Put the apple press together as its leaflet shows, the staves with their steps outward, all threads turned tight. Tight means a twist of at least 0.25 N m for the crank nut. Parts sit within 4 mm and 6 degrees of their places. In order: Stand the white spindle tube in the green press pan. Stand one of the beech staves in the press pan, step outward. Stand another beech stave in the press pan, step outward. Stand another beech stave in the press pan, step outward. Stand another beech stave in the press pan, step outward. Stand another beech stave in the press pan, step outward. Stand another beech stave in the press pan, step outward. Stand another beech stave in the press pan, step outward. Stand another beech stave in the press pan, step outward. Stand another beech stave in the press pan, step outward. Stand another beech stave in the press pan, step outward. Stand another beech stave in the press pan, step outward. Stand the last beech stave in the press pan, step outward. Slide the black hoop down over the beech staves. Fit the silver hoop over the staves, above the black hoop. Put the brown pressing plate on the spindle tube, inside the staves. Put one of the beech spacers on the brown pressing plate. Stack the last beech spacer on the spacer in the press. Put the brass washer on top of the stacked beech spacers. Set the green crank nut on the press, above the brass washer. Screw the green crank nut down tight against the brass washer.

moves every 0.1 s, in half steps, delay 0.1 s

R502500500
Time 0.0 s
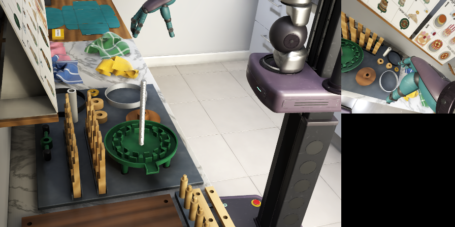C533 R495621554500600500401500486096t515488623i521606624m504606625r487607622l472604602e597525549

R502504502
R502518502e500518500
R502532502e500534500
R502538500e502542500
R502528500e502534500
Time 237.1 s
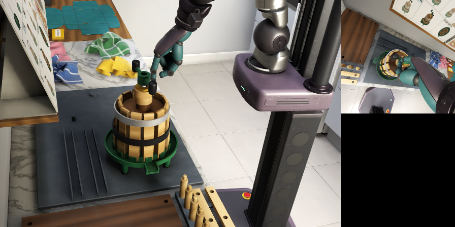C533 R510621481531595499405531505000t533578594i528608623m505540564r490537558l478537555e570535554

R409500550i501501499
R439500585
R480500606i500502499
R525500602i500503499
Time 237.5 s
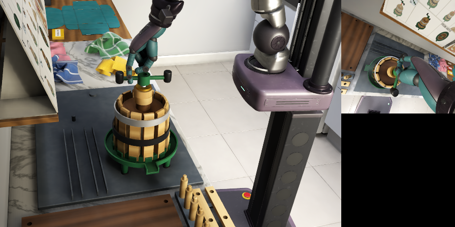C533 R496622489532595499405532504000t533578594i529607622m505540564r490537558l478537555e562537554

R567500582i499503499
R594500544i499502499
R606500500
R593500455
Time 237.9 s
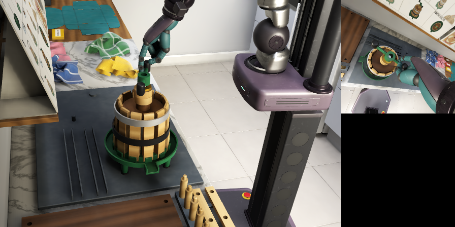C533 R509622501531595498405531504000t533578594i529613620m505540564r490537558l478537555e580533560

R564500420i499498501
R520502404
R474502402i500497501
R434502424i501497501
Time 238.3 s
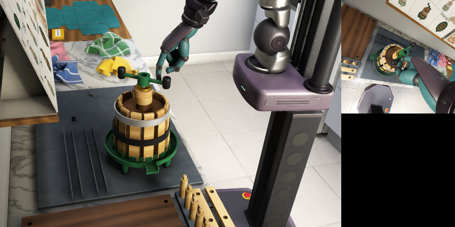C533 R515622486531595499405531505000t533578594i527610621m505540564r490537558l478537555e573534556

R405502460i502498501e401528473
R399500507e430522492
R410500554i502501500e463510514
R443500588i501503499e505496529
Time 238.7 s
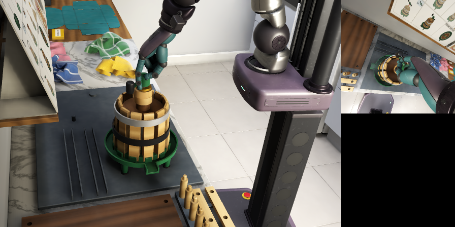C533 R499623483532595499405532504000t533578594i529607623m505540564r490537558l478537555e560538554

R486500607e546482538
R532500601i499504499
R572498579
R597500539i498501499
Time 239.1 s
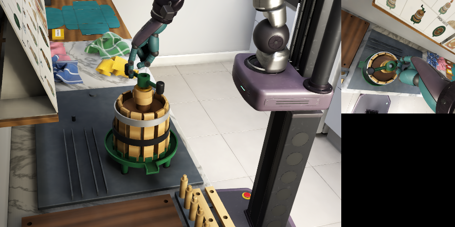C533 R500623500531595498405531504000t533578594i530612621m505540564r490537558l478537555e571534560

R604500495i498501499
R589502452i499499500
R561502417i499497501
R517502401
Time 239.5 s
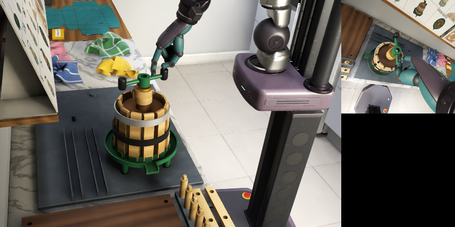C533 R515623497531595499405531504000t533578594i528614620m505540564r490537558l478537555e581532560

R470500402i501496502
R431500428i502497501
R404500466
R400502514e434524497
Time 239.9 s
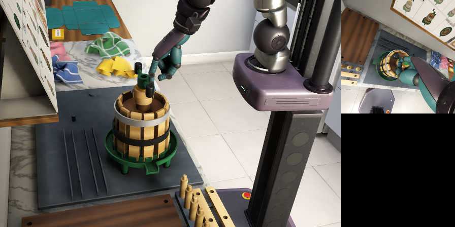C533 R507623480532595499405532504000t533578594i528607622m505540564r490537558l478537555e563537554

R413500558
R446500590
R488500606
R530500598i500502500
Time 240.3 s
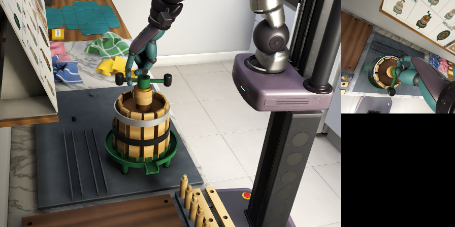C533 R496624492532595499405532504000t533578594i530608622m505540564r490537558l478537555e562537558

R562500577i499502500
R575500547i499502500
R573500524i498500500
R555500509i499500500
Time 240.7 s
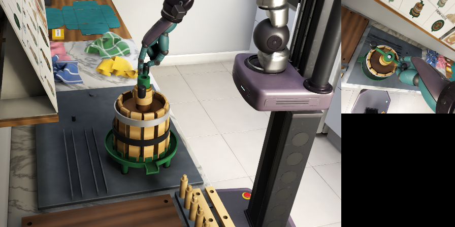C533 R505624502531595498405531504000t533578594i529612621m505540564r490537558l478537555e574533561

R532500505i499498500
Ri500499500
Ri500498501
hold
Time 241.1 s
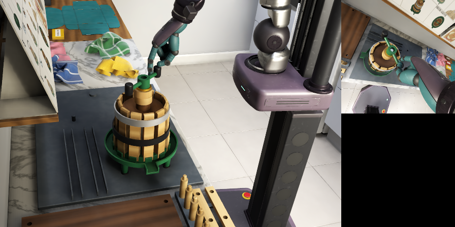C533 R510624503531595499405531504000t533578594i528611621m505540564r490537558l478537555e581532561

Ri500498501
hold
R504498501
R506498501i500498501
R508498499
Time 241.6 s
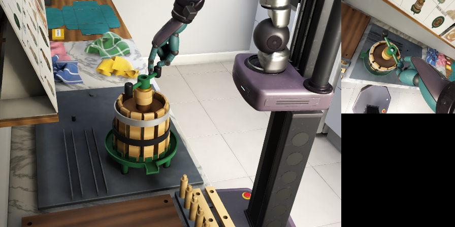C533 R510624503531595499405531504000t533578594i528611621m505540564r490537558l478537555e581532561

R511498498
R513498496i501498500
R515500496i501499500
R513500496i501498500
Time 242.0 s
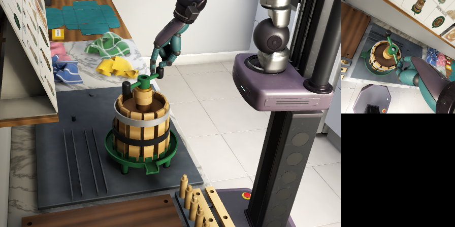C533 R512624502531595499405531504000t533578594i529610621m505540564r490537558l478537555e582532561

R513498494
R513498494
R513498494
R511498494
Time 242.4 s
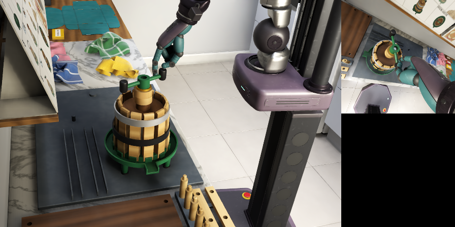C533 R514624501531595499405531505000t533578594i529611621m505540564r490537558l478537555e583532561

R511498494i500497501
R512498492
R512498492
R510498491i501496502
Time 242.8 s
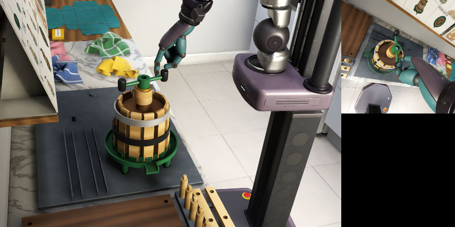C533 R515624499531595499405531505000t533578594i528611620m505540564r490537558l478537555e583532560

R510500491
R510500489i502495502
R510500488i502494502
R510498488
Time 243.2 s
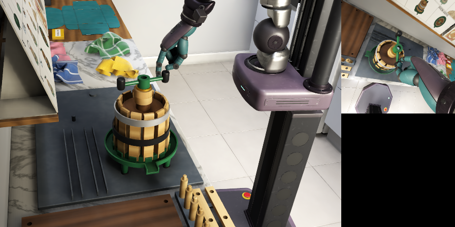C533 R516624498531595499405531505000t533578594i527612621m505540564r490537558l478537555e582532560

R511498486i503493502
R511500486
R502498500500500500500i504492503
R503498505500498500500i505492503
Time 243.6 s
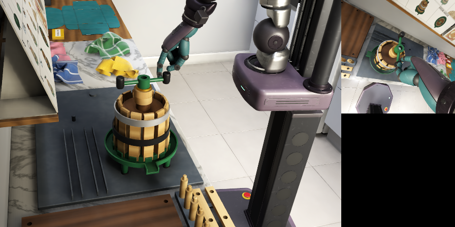C533 R517624496531595499405531506000t533578594i526612620m505540564r490537558l478537555e582532560

Ri505492503
Ri504493502
hold
hold
R506500499498496500500
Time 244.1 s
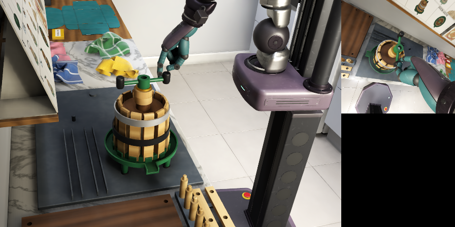C533 R517624497531595499405531506000t533578594i529610621m505540564r490537558l478537555e582532560

R507500497496494499500i503493502
R507502497496492501500
hold
R507500495
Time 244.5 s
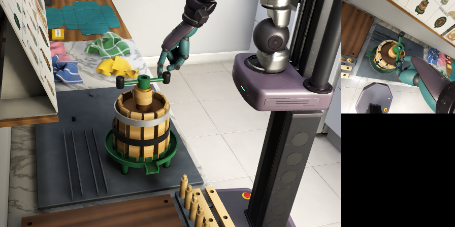C533 R517624497530595498405530504000t533578594i528610621m505540564r490537558l478537555e583532560

Ri504492503
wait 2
R504500501
R503496505i505492502
R503478505
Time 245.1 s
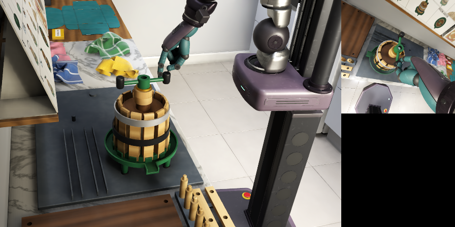C533 R517624498530595498405530504000t533578594i529610622m505540564r490537558l478537555e584532560

R503456505
R503426517i503493502
R506410537
R507408576i501495501
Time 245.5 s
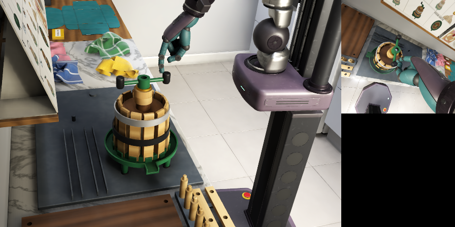C533 R517616499531595498405531503000t533578594i533605623m505540564r490537558l478537555e588532561

R506418607i497505499
R506430621i496507498
R507438617
R505452592500500498500
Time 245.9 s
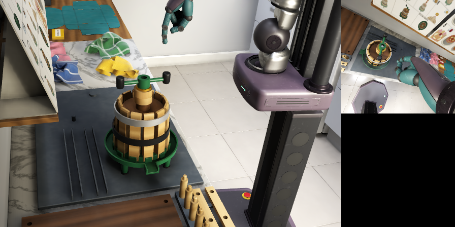C533 R518602516530595498405530502000t533578594i530608622m505540564r490537558l478537555e605533560

R503466565
R502482537
hold
hold
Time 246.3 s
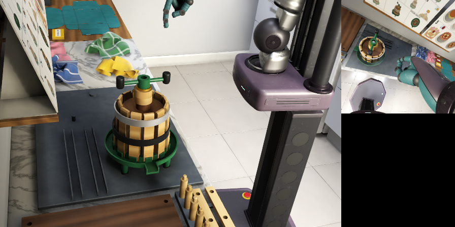C533 R519597527531595498405531502000t533578594i529609622m505540564r490537558l478537555e613535558

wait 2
R500500502
R498500502
R498502502
hold
R499500504
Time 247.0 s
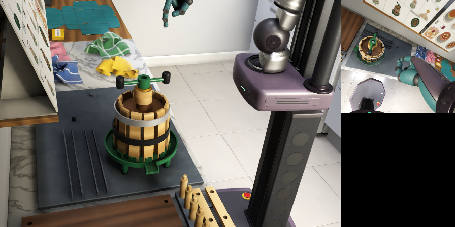C533 R518597527531595498405531502000t533578594i529609622m505540564r490537558l478537555e612535559

hold
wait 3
Rt499493508i498500500m500499504r500500501
Rt497472525i496499502m500500524r500495511l501498504
Rt490436531i494497502m499526552r499509546l501498528
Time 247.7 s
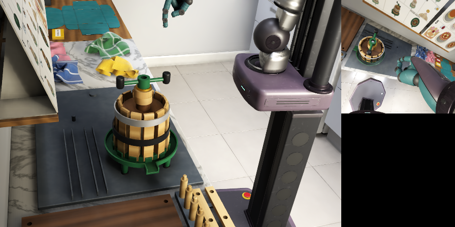C533 R518597527531595498405531502000t533574599i528609622m505539567r490537559l478537555e612535559

Rt487426521i494496502m499559554r498547561l498522550
Rt486441505m499557533r498566547l492561544
Rt490466496m500536508r499559516l494563520
Rm500518499l498540497
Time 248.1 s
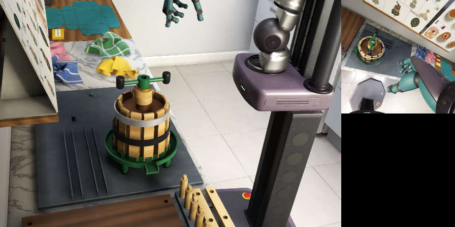C533 R518597527531595498405531502079t520502627i522603625m504588626r488576622l475560607e612535558

Rr500512498l501513495
Rl500507496
Rm500502500l499507496
hold
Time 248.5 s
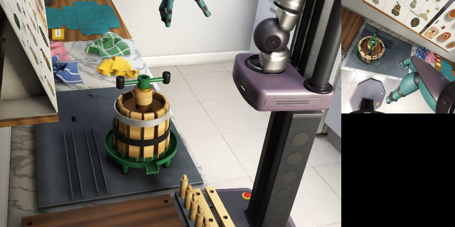C533 R518597527531595498405531502096t515488623i521603625m504606625r488606622l473599605e612535559

hold
Rl499504498
hold
hold
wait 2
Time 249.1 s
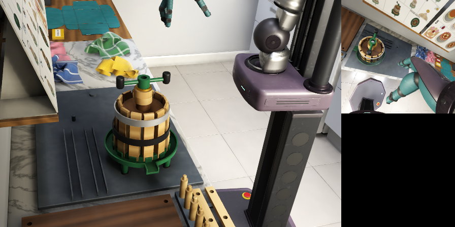C533 R518597527531595498405531502096t515488623i521603625m504607625r488606622l472604602e612535559

hold
hold
hold
hold
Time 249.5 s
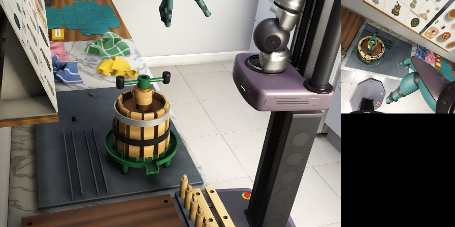C533 R518597527531595498405531502096t515488623i521603625m504607625r488606622l472604602e612535559

hold
hold
hold
hold
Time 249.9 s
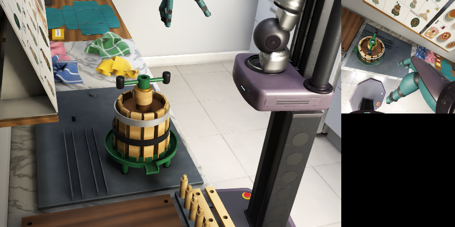C533 R518597527531595498405531502096t515488623i521603625m504607625r488606622l472604602e612535559

done
